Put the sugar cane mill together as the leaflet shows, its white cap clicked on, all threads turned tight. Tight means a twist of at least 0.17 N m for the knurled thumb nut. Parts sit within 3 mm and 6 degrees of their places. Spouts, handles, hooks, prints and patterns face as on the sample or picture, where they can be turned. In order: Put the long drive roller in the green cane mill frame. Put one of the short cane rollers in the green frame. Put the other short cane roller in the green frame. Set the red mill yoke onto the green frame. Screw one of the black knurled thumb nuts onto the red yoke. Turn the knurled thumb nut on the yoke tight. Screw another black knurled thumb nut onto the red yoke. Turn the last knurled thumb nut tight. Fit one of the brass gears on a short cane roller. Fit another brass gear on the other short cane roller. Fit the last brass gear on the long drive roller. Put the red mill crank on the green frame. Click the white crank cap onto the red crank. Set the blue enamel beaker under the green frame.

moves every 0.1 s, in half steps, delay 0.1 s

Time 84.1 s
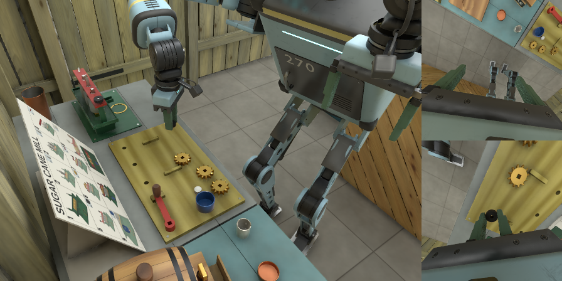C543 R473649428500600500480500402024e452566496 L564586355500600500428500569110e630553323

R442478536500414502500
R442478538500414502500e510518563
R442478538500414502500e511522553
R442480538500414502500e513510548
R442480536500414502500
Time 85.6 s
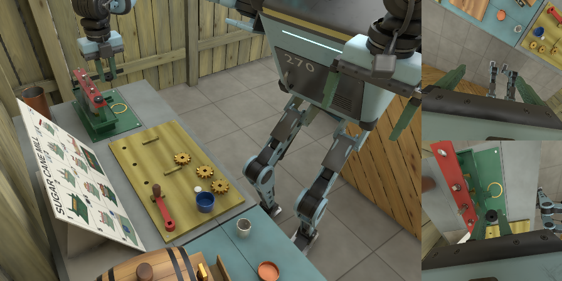C543 R425631459501600500578499563024e460573528 L564586355500600500428500569110e630553323

R440486538500410500500
R440486540502410502500
R440488540502410502500
R438490538500410502500e495492487
R442494536500414502500e493490485
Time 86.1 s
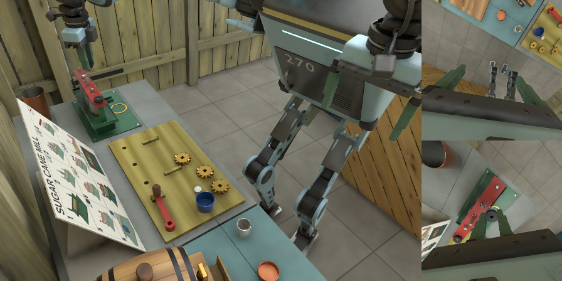C543 R408627470502600501505499600024e460573527 L564586355500600500428500569110e630553323

R448498533502424502500
R463510525502444502500
R481524512500470500500
R492524503500488500500
R498512500
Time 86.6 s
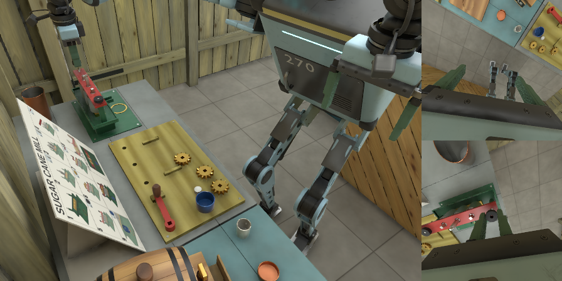C543 R398630477501600501455499589024e459573524 L564586355500600500428500569110e630553323

hold
hold
hold
R500500500500494500500
R502502500500488502500
R502504500500484502500
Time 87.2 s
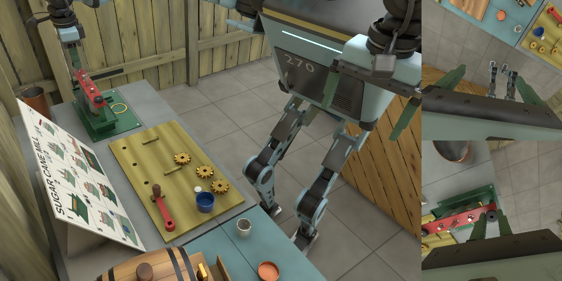C543 R398630477501600501453499588024e458573524 L564586355500600500428500569110e630553323

R502504500500484500500
R502508500500490500500
R500512500
R500514502
R500516500
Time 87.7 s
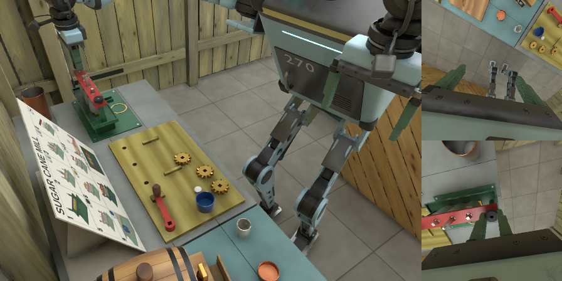C543 R398632477500600501444499583024e459574525 L564586355500600500428500569110e630553323

R500510500
R500504500
hold
hold
R500504500500548500500
R500504500500594500500
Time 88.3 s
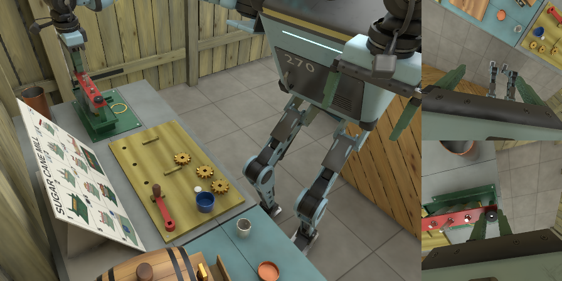C543 R398634477500600501444499583024e459574525 L564586355500600500428500569110e630553323

R500504500500612500500e498498496
R500504500500614500500
R500504500500614500500
R500504500500614500500e500498496
R500504500500614500500
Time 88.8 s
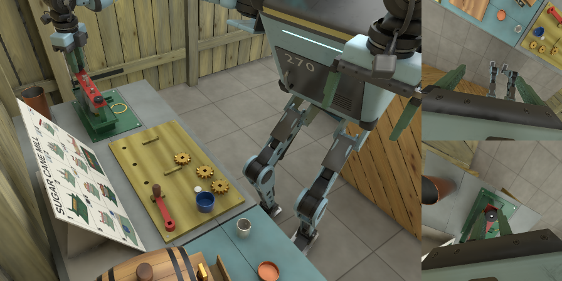C543 R398634477500600502537498593024e459574524 L564586355500600500428500569110e630552323

R500504498500614500500
R500504498500614500500
R500504498500614500500e500496498 Le500502500
R500504500500614500500
R500504500500612500500
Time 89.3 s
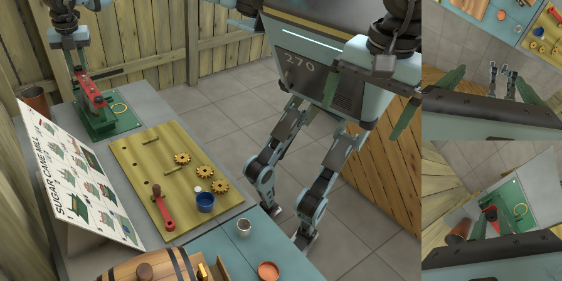C543 R398634477501600502599499512024e458574524 L564586355500600500428500569110e630552323

R500504500500614500500
R500504498500614500500
R500504498500614500500e500494500 Le502500500
R500504498500614500500
R500504500500614500500
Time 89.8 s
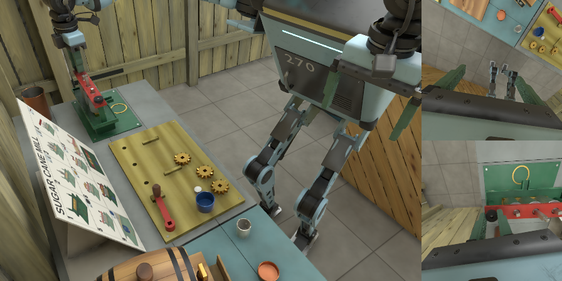C543 R398634477501600501559500419024e458573524 L564586355500600500428500569110e630552323

R500506500500614500500
R500506498500614500500
R500506498500614500500e500498498
R500506498500614500500
R500506500500612500500
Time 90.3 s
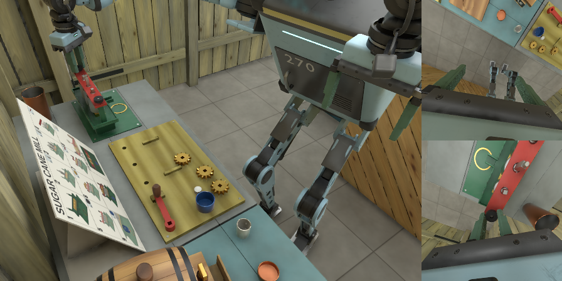C543 R398634477500600500458501409024e459573524 L564586355500600500428500569110e630552323

R500506500500614500500
R500506500500614500500e502496500
R500506498500614500500
R500506498500614500500
R500506500500614500500
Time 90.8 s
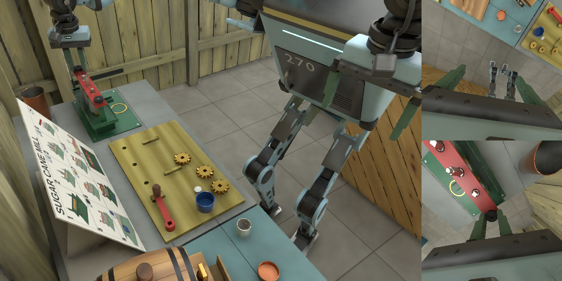C543 R398634477500600501400500492024e459573525 L564586355500600500428500569110e631552323

R500506500500606500500
R500506500500568500500
hold
hold
hold
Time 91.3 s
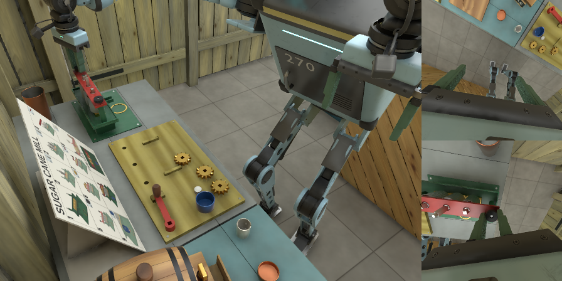C543 R398634477500600501420499560024e459574525 L564586355500600500428500569110e631552323

R500506500500500500510
hold
hold
hold
R500498498500476500500e500492498 Le500502500
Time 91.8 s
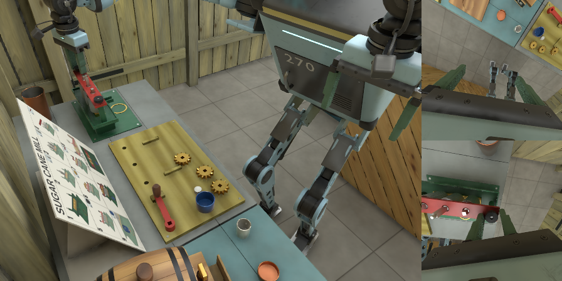C543 R398635477500600501420499560034e459574525 L564586355500600500428500569110e631552323

R500498498500430500500
R498498500500398500500
R500500502500388500500
R500500500500388500500
R500500500500388500500e500494496
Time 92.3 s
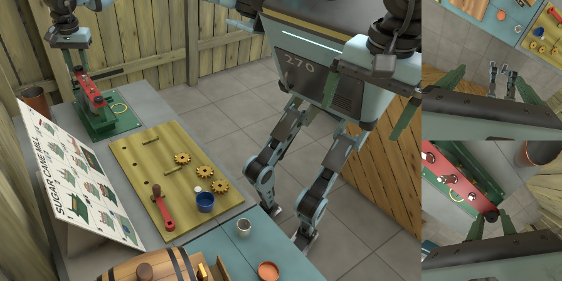C543 R398635477500600501401500487034e459574525 L564586355500600500428500569110e630552323

R498500500500386500500
R500500498500386500500
R502502500500386500500
R500500500500388500500
R500498500500386500500
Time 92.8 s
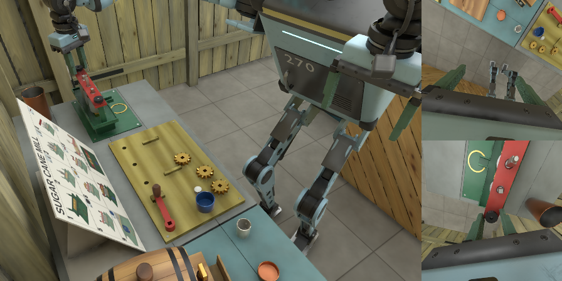C543 R398635477501600500463501407034e459573524 L564586355500600500428500569110e630552323

R500500498498386500500e500496496
R500500500498388500500
R500498500500388500500
R500500500500386500500
R500500500500386500500
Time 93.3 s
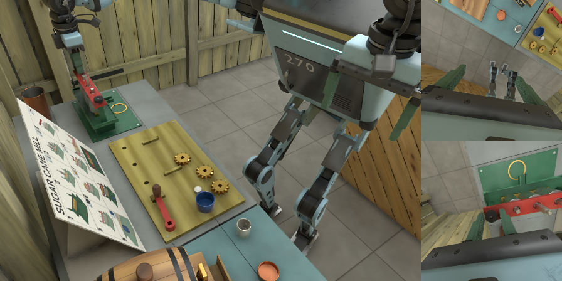C543 R398635476502600501563500423034e458574524 L564586355500600500428500569110e630552323

R500500500500388500500e502496498
R502500500500388500500
R500500500498386500500
R500502502500388500500
R500500502500388500500
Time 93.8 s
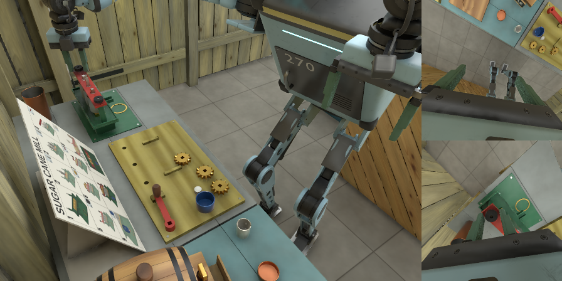C543 R398635477501600501598498518034e458574524 L564586355500600500428500569110e631552323

R500498500500388500500e502496502 Le500502500
R500500500500386500500
R500498498498386500500
R500500500500386500500
R500500502500388500500
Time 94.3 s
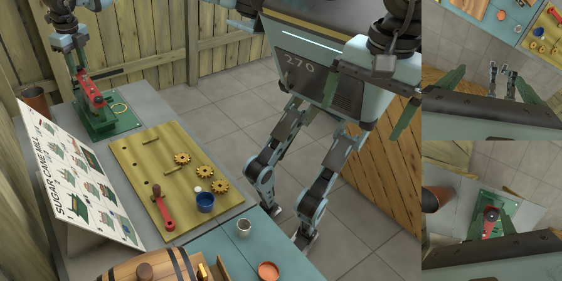C543 R398634477500600501532499595034e458574524 L564586355500600500428500569110e630552323

R500500502500388500500e500498498
R500500500500388500500
R500500500500412500466
R500502500500456500500
hold
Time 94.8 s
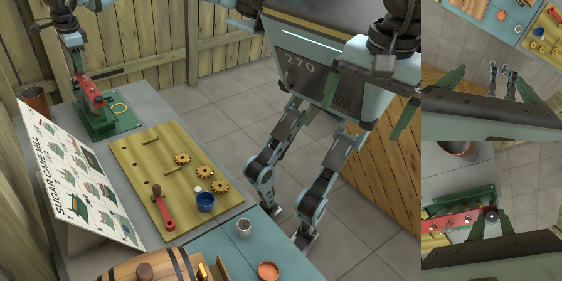C543 R398634477500600501444499583024e459574525 L564586355500600500428500569110e631552323

R500500500
R500500500500526500500
R500500500500572500500
R500500500500602500500e498494498 Le502500500
R500500500500612500500
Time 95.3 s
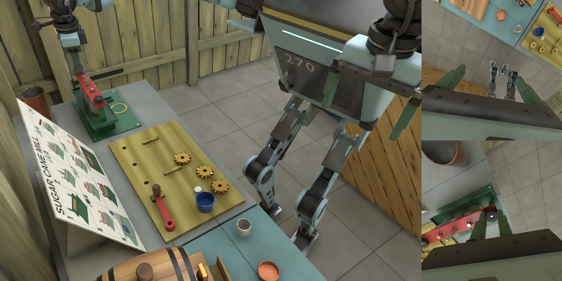C543 R398634477500600501474499597024e459575525 L564586355500600500428500569110e631552323

R500500500500614500500
R500500500500614500500
R500500500500612500500
R500500500500612500500e500496496
R500500500500614500500
